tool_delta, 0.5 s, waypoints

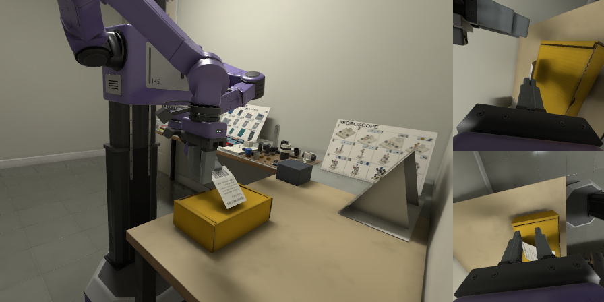R -41 184 489, 0 100 1, -72 -1 69, 28. L -11 201 598, 58 47 -66, -34 88 32, 0. Base. Camera 1106, 2 25 97, 100 -9 0

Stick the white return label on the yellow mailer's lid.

R451496522502500499500 L498532507500500500499
